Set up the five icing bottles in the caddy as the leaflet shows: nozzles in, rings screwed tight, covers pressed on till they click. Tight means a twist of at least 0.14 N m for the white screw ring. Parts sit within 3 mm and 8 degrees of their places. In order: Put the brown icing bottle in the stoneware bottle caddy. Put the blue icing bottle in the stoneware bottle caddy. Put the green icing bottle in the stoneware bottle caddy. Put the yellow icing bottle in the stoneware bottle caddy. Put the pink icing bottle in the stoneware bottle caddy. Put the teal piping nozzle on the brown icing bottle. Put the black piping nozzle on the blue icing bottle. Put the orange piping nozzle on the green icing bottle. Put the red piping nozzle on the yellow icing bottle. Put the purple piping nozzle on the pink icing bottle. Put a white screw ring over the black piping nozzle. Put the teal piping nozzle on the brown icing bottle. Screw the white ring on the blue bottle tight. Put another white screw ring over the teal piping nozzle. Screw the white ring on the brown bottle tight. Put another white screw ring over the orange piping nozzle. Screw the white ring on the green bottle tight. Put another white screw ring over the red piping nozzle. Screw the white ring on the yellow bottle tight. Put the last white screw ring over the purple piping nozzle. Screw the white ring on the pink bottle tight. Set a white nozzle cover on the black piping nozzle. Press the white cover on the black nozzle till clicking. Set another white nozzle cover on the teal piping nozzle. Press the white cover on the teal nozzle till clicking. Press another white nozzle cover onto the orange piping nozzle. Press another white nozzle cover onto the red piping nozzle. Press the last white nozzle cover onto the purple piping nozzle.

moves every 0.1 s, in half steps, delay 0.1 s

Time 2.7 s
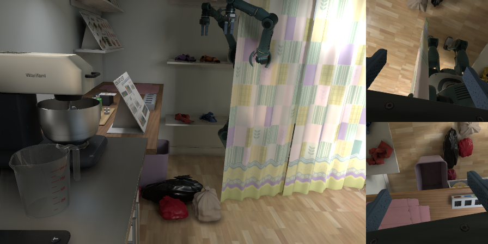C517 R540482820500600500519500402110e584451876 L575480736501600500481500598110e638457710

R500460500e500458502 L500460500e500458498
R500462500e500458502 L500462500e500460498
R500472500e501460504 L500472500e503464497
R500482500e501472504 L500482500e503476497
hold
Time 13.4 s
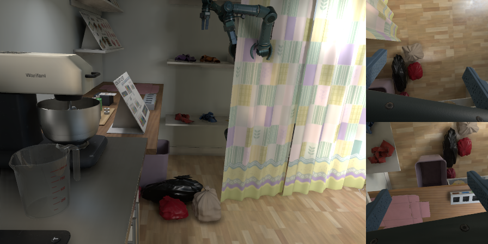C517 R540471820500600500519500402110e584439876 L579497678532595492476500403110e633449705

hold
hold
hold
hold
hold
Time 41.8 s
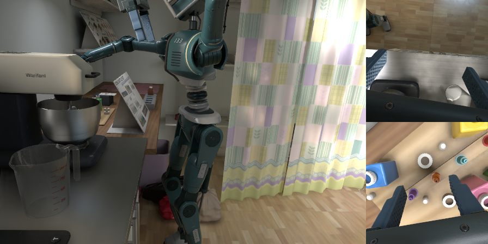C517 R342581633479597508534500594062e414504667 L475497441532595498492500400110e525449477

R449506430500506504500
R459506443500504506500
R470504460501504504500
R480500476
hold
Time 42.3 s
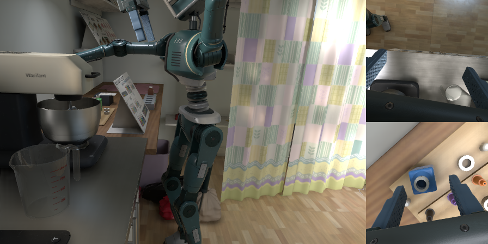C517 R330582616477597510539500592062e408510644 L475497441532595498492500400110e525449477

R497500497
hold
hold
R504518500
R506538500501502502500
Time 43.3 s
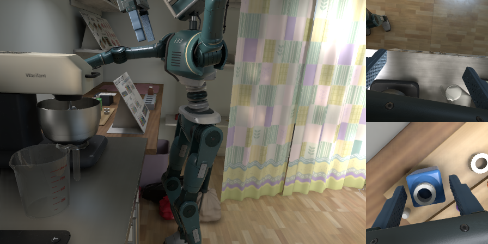C517 R330596614476596510540500592062e408518638 L475497441532595498492500400110e525449477

hold
hold
R499500498500500500471
R500500500
hold
hold
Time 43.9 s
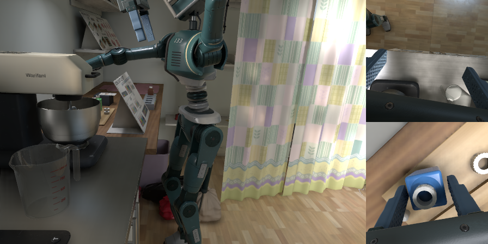C517 R330598614476596510540500592053e409520636 L475497441532595498492500400110e525449477

hold
hold
hold
hold
R501480502
R504458505
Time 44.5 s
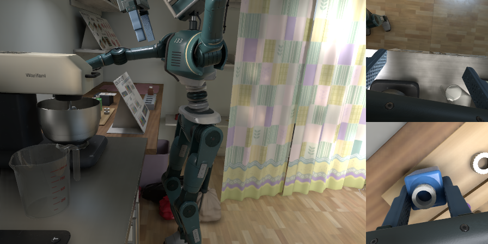C517 R330598614476596510540500592044e409520636 L475497441532595498492500400110e525449477

R513432516500504500500
R526418533500508500500e500428573
R540418553500512500500e512424592
R555432569499516498500e525436604
R563450579499518498500e534452605
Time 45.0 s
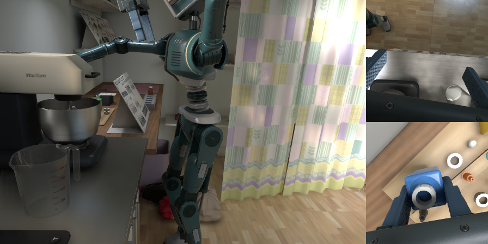C517 R336580623476596512545500589044e409506652 L475497441532595498492500400110e524449477

R565460584499520498500
R568470585499520498500
R568478587500520500500
R569484589500520500500
R569488589499522498500
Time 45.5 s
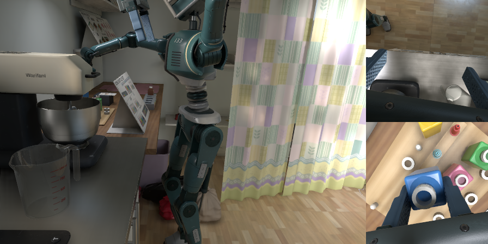C517 R354571644478596515560501580044e421497678 L475497441532595498492500400110e525449477

R569492589499522498500
R571496588501522497500
R572500590502522499500
R569502589500520500500
R567502590500520500500
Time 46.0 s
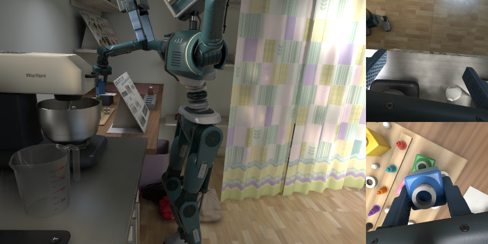C517 R372570668482596519574501567044e439502699 L475497441532595498492500400110e525449477

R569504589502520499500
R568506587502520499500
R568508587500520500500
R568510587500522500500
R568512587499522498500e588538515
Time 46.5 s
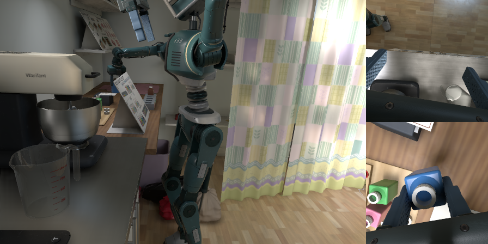C517 R391572691485596522585501552044e463512711 L475497441532595498492500400110e525449477

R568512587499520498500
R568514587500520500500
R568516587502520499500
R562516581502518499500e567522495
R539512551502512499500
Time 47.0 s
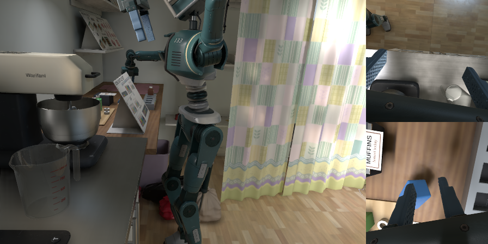C517 R407575711490597524593501537033e486520713 L475497441532595498492500400110e525449477

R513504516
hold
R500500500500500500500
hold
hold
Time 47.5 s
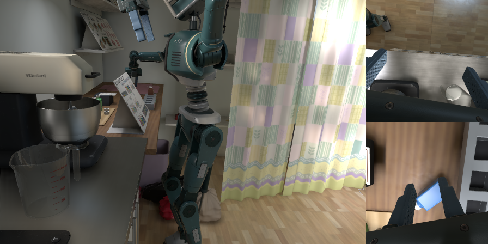C517 R412577718491597525595500532033e492522712 L475497441532595498492500400110e525449477

hold
hold
R498504494497490499500
R498508490492478497500
R501514485486462492500
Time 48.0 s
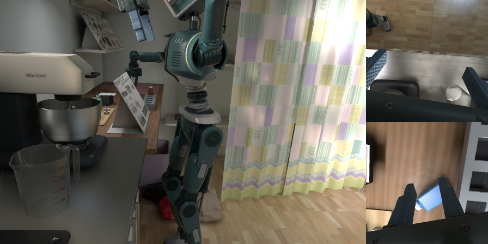C517 R412577717491597523593500537033e492522712 L475497441532595498492500400110e525449477

R500518483483450489535e500502500
R501522480482444488500e494502500
R502522478483440485500e484496502
R502522478485438482500e475490503
R502522478486438482500e465488503
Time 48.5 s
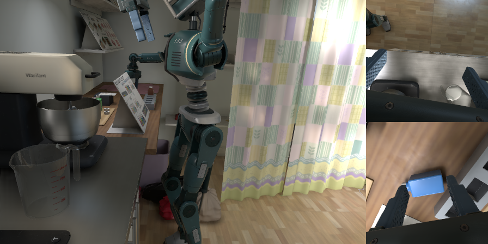C517 R412582712496600504566500575060e490521712 L475497441532595498492500400110e524449477

R503522480488438479500e460486503
R506522483491440478500e458486501
R506522483493438477500
R507522484495438476500
R508520486499438477500
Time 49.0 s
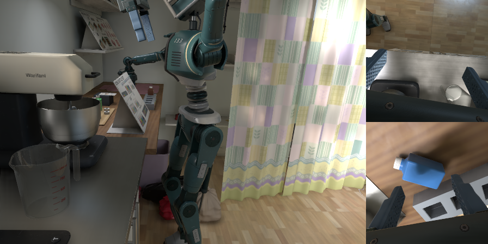C517 R413588707516599498515500599068e479517713 L475497441532595498492500400110e525449477

R506520487501440476500
R504520488504440477500
R503520490507440478500
R503520490509440479500
R501518491510444481500
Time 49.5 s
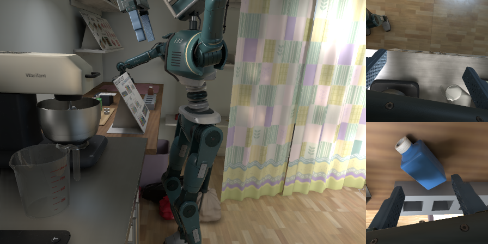C517 R415593704534593515461500592068e464512711 L475497441532595498492500400110e525449477

R502514493509454484500
R500510494508462488500
R499508496506474493500
R499506498505484496500
hold
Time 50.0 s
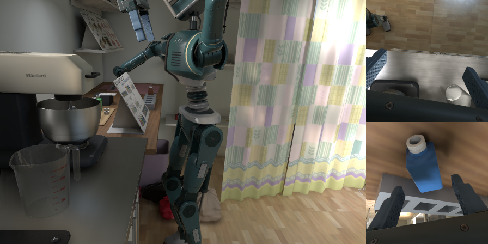C517 R415597703536587534431500573068e455510708 L475497441532595498492500400110e525449477

R500500500500498500500
hold
hold
R497516499
R495534498500498500500
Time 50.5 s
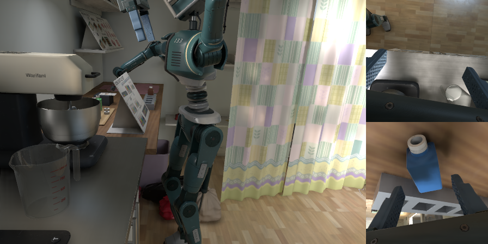C517 R415597703535587535430500571068e454510707 L475497441532595498492500400110e525449477

R497548497
R497550499
R500540500e480512486
R500528500e490512491
R500514500
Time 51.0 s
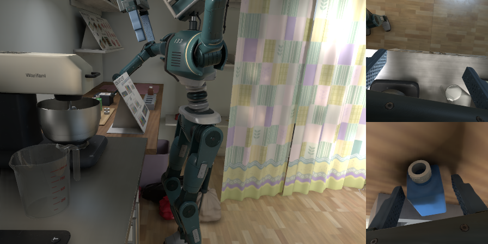C517 R414608702535587535429500571068e447511704 L475497441532595498492500400110e524450477

hold
hold
R500500500500500500465
hold
hold
hold
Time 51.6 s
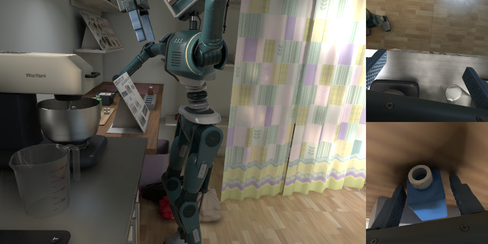C517 R414609702535587535429500571059e447512703 L475497441532595498492500400110e525449477

hold
hold
hold
hold
R500480500
R500458500
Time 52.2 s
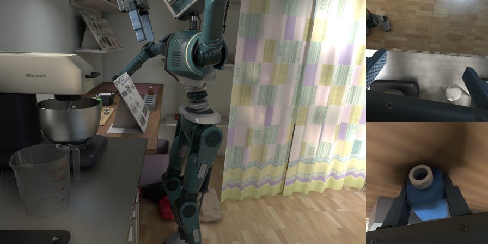C517 R414609702535587535429500571044e447512703 L475497441532595498492500400110e525449477

R502438506496502506500
R508428514491506510500
R514438525483512517500
R519454533477516524500
R521468537476518527500
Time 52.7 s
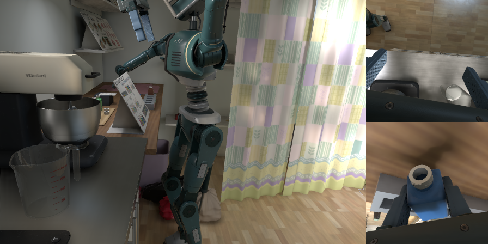C517 R415595705530591528432500574044e462509710 L475497441532595498492500400110e525449477

R519476538477518528500
R519482538477518530500
R520484540478518532500e599516500
R518486540480518531500e592522494
R518488540480518531500e584524489
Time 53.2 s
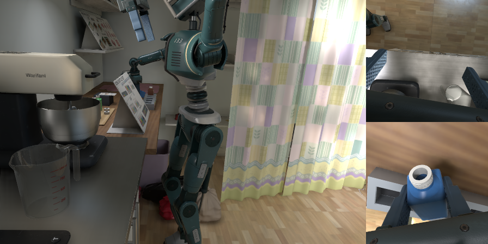C517 R421589715506600504445500584044e489511714 L475497441532595498492500400110e524449477

R518490540481518533500e580526484
R519490542483518534500e576532479
R519490542483518534500
R517490543485518534500
R517492545486520536500
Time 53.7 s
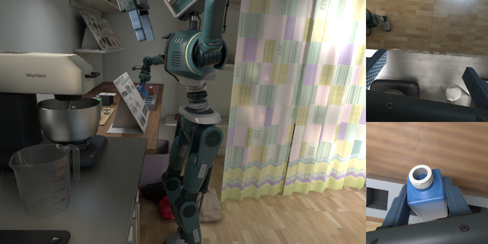C517 R426586726475596489460500592044e510519709 L475497441532595498492500400110e525449477

R517492545487520537500
R517494545488518537500e542534471
R517494545490518536500e536522475
R517494545490518536500e528500485
R519496544490518536500e523476493
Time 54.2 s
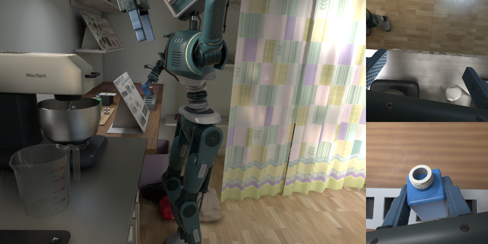C517 R431585737443581486476500597044e522528701 L475497441532595498492500400110e525449477

R520498546493518537500e515466501
R520498546495518536500e511474500
R518500540496516529500e503494501
R515502533499512524500e498506501
R509504522498508518500e497510499
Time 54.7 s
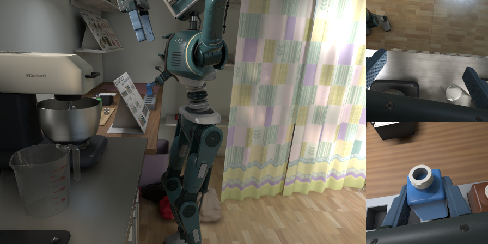C517 R436584749419558493491500600044e525523701 L475497441532595498492500400110e525449477

R505506513500506511500e496510501
R502504506
hold
hold
hold
